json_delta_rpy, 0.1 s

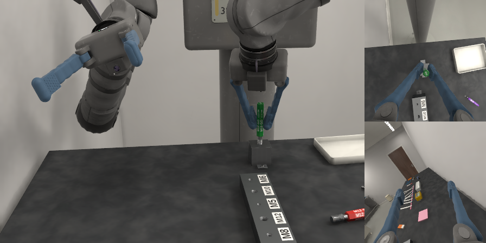R 637 -241 271, 100 0 -7, -2 -94 -34, 124. L 344 11 89, -41 7 -91, 16 99 0, 11. Camera 1231 -57 421, -93 -9 -35, -8 100 -4

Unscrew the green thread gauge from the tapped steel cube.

{"left": {"position": {"x": 0.0, "y": -0.5, "z": -0.1}, "rotation": {"roll": 0.0, "pitch": 0.0, "yaw": 7.0}, "grip": 0.00}}
